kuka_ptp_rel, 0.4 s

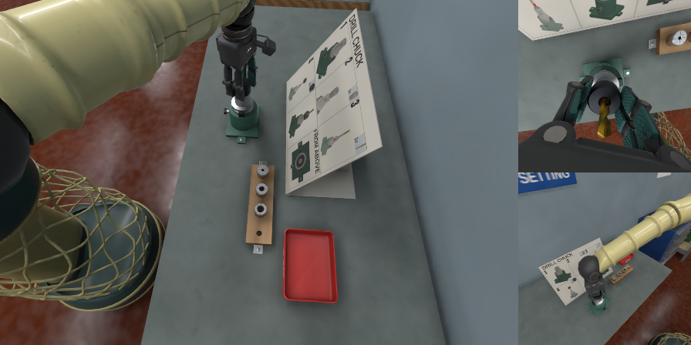R joints 120 5 59 84 124 70 102, 764 157 160, 1 0 -100, -62 -78 0, 47. Torso joints 609. Camera 729 -357 668, 8 44 -89, 99 -15 1

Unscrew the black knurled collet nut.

PTP_REL {A1 -4.29, A2 2.30, A3 6.35, A4 0.27, A5 -6.59, A6 4.20, A7 -43.83}
GRIP(37.7)
